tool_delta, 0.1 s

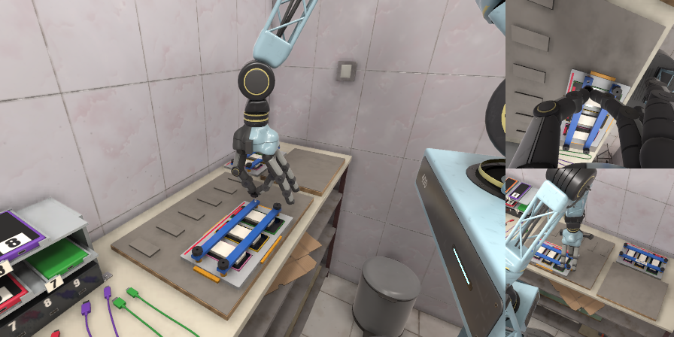R 10 349 611, 1 100 0, 96 -1 -28, 0, tips 0 -12 176, 30 103 173, 0 10 178, -30 98 175. Camera 447, 0 43 90, 100 -1 0

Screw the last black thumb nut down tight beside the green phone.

R510500508500500501500t500509496i500500500m500485493r500500500
